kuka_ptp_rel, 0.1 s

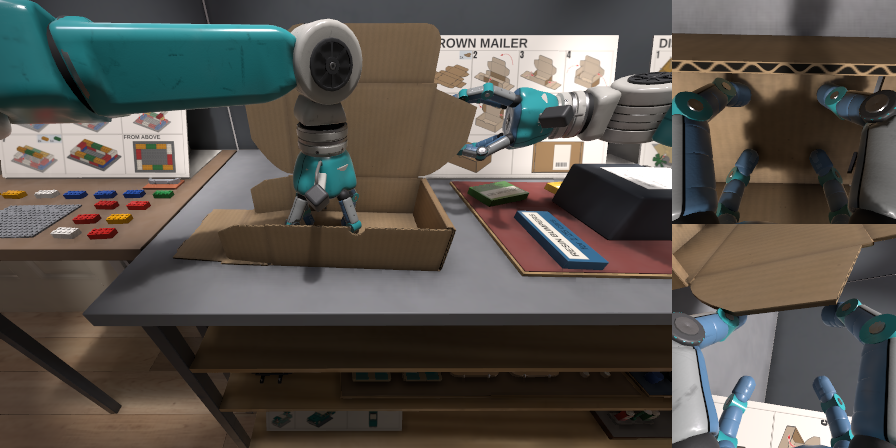R joints 40 48 -37 76 137 -46 -25, 577 -187 140, 35 92 -18, 82 -21 53, 75, tips 0 -44 123, 44 0 123, 0 44 123, -44 0 123. L joints 67 15 -65 76 65 -90 22, 462 15 15, 1 -1 -100, -69 73 -1, 67, tips 0 40 123, 40 0 123, 0 -40 123, -40 0 123. Torso joints 431. Base. Head 0 36. Camera 163 0 240, 81 0 -58, 0 -100 0

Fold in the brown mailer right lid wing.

R: PTP_REL {A1 -0.66, A2 -0.12, A3 0.52, A4 1.62, A5 -0.42, A6 -1.61, A7 -1.76}
R: GRIP(77.2)
R: SET_thumb({thumb_x 0.0, thumb_y -1.0, thumb_z 0.0})
L: GRIP(69.9)
